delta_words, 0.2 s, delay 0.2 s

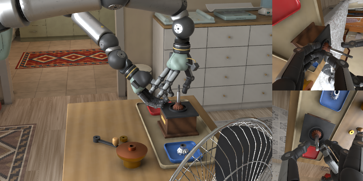R 148 503 1229, -4 100 -2, -84 -5 -54, 41, tips 0 -30 145, 23 101 130, 0 28 146, -23 102 129. L 94 558 1260, 72 62 -32, 56 -79 -26, 0, tips 0 16 144, 23 -1 145, 0 2 140, -23 -2 145. Base. Camera 663, 0 38 93, 100 1 0

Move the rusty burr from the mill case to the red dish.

R right 2 down 17 tipaway 0 close 1t500501500i500502499m500500500r500500500 L right 4 down 11 near 1 tipaway 0 open 6t500498500i500498501m500488506r500500500 B500500500
